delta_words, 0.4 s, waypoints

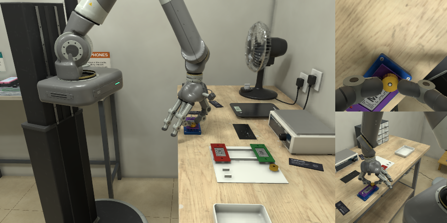R 96 420 906, -1 100 0, -83 0 -56, 18, tips 0 -23 158, 30 110 168, 0 18 160, -30 110 168. Camera 459, 0 38 93, 100 1 0

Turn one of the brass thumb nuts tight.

R down 2 ccw 24 open 7t500496500i500500501m500504500r500500500
